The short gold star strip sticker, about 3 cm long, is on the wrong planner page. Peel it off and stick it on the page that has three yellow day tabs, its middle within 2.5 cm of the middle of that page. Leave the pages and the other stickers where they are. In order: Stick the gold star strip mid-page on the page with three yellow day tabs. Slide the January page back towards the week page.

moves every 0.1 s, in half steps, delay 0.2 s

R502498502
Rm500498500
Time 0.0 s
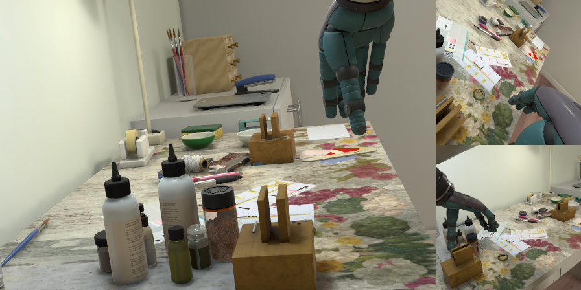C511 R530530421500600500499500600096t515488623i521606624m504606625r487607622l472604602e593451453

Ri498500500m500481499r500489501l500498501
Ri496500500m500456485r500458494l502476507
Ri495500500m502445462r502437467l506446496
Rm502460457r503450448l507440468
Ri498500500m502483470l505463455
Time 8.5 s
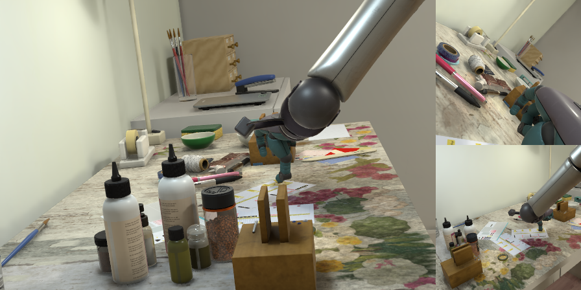C511 R516568532492589545473454585041t515509617i515586618m506543575r490540566l479539560e592472490

R502502496
R502502498
hold
hold
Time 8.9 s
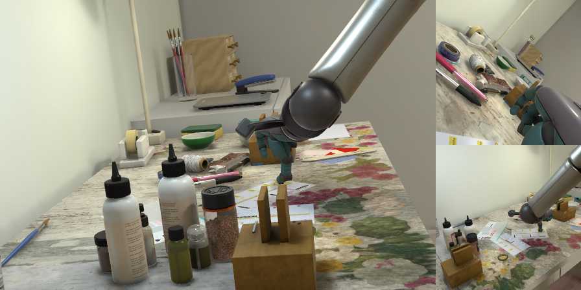C511 R516569531492589545473454585041t515509617i515586618m506543575r490540566l479539560e592472490

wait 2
R499498508
R497498516
R499498516
R501498510
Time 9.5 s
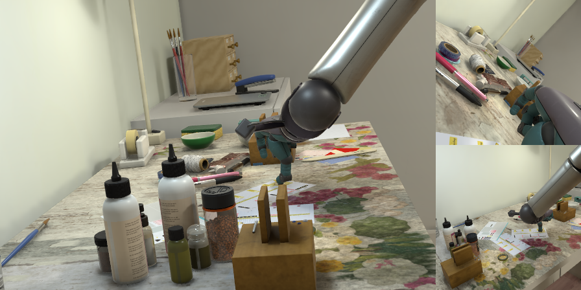C511 R516569532492589545473454585041t515509617i515586618m506543575r490540566l479539560e592472490

R500496506
R502494502
R502492500
hold
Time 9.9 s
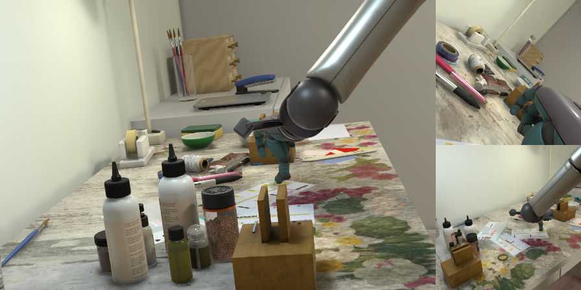C511 R515569534492589545473455585041t515508617i515586618m506543575r490540566l479539560e592473491

hold
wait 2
R503498490
R505498484
R505500484
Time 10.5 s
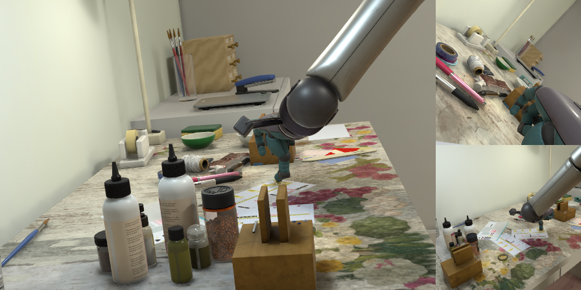C511 R515568534492589545473454585041t515508617i515586618m506543575r490540566l479539560e592472491

R503502490
hold
R502504498
hold
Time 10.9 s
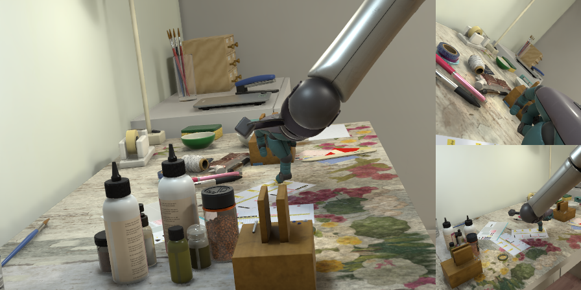C511 R516569532492589545473454585041t515508617i515586618m506543575r490540566l479539560e592472490

hold
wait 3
R500498506
R499498514
R499498514
